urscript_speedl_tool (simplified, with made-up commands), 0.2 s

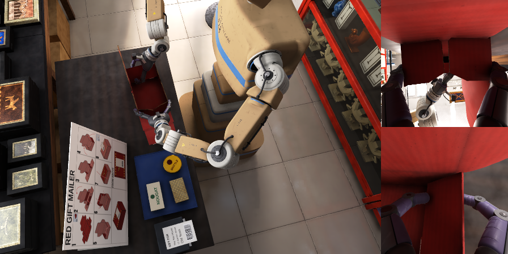R -228 1150 756, -61 76 -22, -34 0 94, 47, tips 0 -32 129, 0 32 131. L -122 1143 592, -29 47 83, -95 -3 -31, 126, tips 0 84 141, 0 -75 145. Base. Camera 1191, 4 92 39, 100 -4 0

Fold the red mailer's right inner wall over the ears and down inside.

right: speedl(in_tool([-0.001, 0.010, 0.021, -0.02, 0.03, 0.00]), a=5)
right: rq_move(167)
right: set_thumb([0.000, 0.000, 0.000])
right: set_index([0.000, 0.000, 0.000])
left: speedl(in_tool([0.000, 0.000, 0.000, 0.00, 0.00, 0.00]), a=5)
left: rq_move(0)
left: set_thumb([0.000, -0.006, 0.005])
left: set_index([0.000, -0.008, 0.004])
set_base([0.000, 0.000, 0.00])
